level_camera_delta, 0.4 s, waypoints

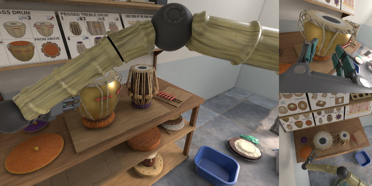R -293 306 516, 18 34 92, 98 0 -19, 56. Base. Camera 581, 0 46 89, 100 -1 0

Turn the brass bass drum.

R507513533500499500500
